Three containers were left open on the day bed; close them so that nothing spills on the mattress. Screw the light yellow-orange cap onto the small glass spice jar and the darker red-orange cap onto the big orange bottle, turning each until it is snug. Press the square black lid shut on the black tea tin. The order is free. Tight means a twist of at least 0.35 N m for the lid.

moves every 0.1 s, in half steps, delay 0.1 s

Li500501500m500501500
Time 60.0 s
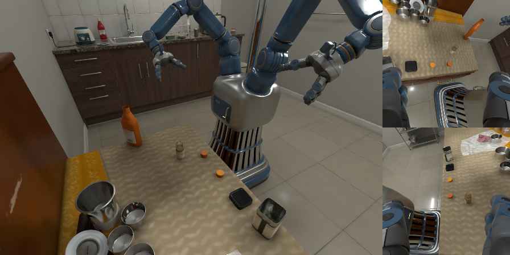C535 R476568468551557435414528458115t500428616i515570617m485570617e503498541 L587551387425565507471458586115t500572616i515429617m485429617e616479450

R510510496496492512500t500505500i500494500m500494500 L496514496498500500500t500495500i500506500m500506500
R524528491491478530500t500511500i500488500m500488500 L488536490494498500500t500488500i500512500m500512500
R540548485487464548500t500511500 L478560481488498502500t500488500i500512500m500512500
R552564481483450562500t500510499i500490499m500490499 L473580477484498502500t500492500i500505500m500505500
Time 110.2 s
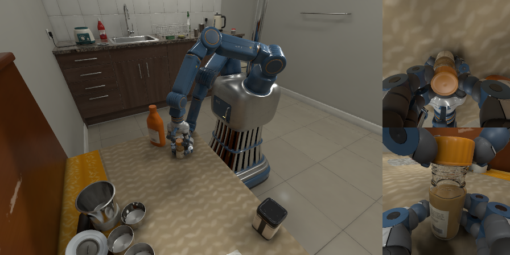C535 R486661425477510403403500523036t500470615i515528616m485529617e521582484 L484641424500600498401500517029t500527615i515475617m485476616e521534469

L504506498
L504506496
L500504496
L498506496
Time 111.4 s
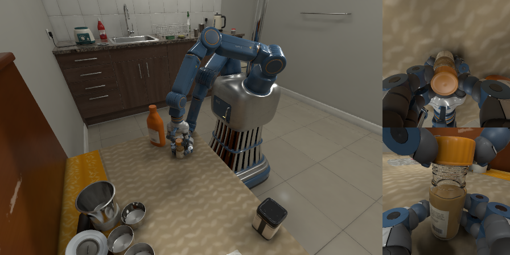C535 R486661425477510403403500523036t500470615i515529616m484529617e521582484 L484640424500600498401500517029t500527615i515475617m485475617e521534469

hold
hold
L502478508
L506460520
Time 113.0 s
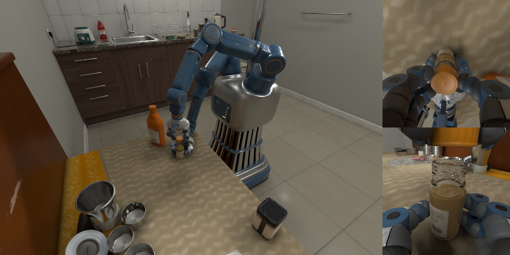C535 R486661425477510403403500523036t500470615i515529616m485529617e521582484 L485638424500600495401501517029t500526615i515474617m485475617e522531471

L500510500
hold
hold
hold
L500502500
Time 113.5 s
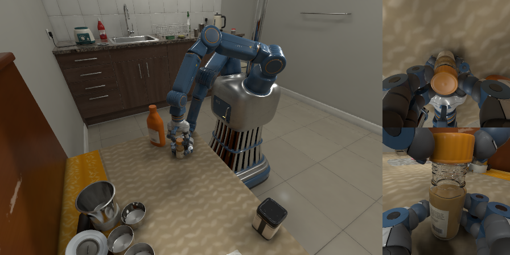C535 R486661425477510403403500523036t500470615i515529616m485529617e521582484 L485640424500600495401500517029t500526615i515474617m485475617e522533470

L500504500
L500506500
L500506500
L502504500
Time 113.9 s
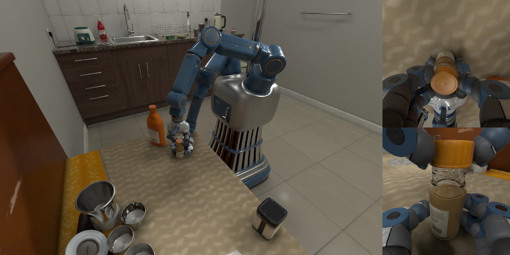C535 R486661425477510403403500523036t500470615i515529616m485529617e521582484 L484641424500600495401500517029t500526615i515474617m485475617e521534470

hold
hold
hold
L500504500t500490495i497510495m501509496
L500508500t500487494i497513494m501512495
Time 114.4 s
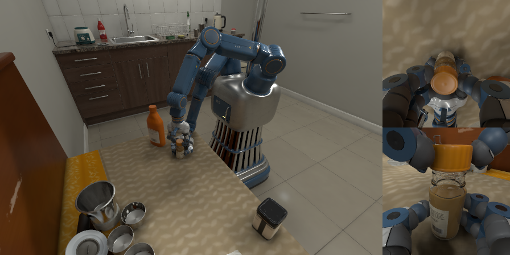C535 R486661425477510403403500523036t500470615i515529616m485529617e521582484 L485641424500600495401500517029t500526615i515474617m485475617e521534470

L500510500
L500510500t500486494
hold
hold
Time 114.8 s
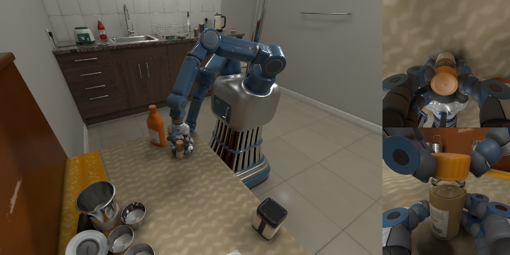C535 R486661425477510403403500523036t500470615i515529616m485529617e521582484 L485643424500600495401501517028t500526615i515475617m484476617e521536469

L500502500500504500500
L502504502500524498500
L502506502500546498500
L502506502500570498500
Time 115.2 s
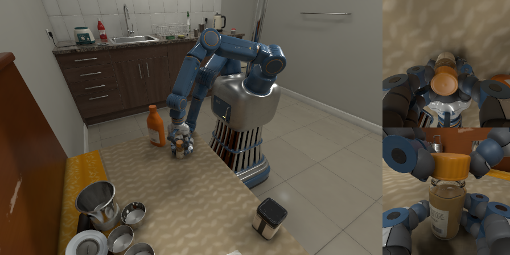C535 R486661425477510403403500523036t500470615i515529616m485529617e521582484 L485643424500600495404502529028t500526615i515475617m484476617e521536469

L502506502500590496500
L504506504500598494500
L504508502500598494500
L504508502500598494500
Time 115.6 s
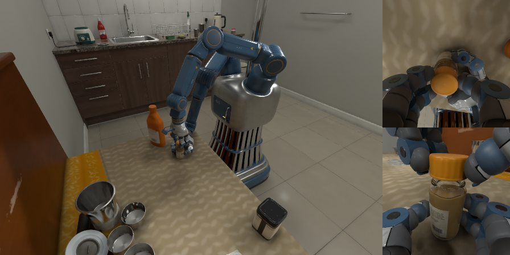C535 R486661425477510403403500523036t500470615i515529616m485529617e521582484 L485643424500600495443505582027t500526615i515475617m483476617e522533464

L504508502500600496500m504511495
L506508502502600494500
L506508500502598494500
L504508500500598494500
